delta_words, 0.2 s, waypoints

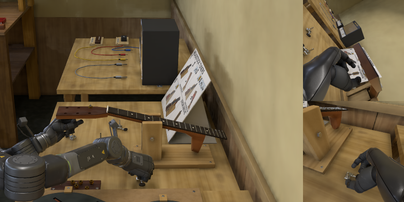R -23 825 1335, -4 85 53, 100 0 6, 20, tips 15 22 124, 16 71 125, 6 43 74, -10 40 66, -22 39 60. L -244 715 1509, 96 -26 10, 11 1 -99, 15, tips 15 -26 124, 15 -68 126, 6 -43 74, -10 -40 66, -21 -39 59. Base. Camera 865, 1 39 92, 100 -2 0

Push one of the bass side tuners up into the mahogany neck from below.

R down 14 away 6 open 1t500500500i500500500m500500501r500500500l500500500 L right 0 open 1t500500500i500500500m500500500r500501499l500500500 B500500500
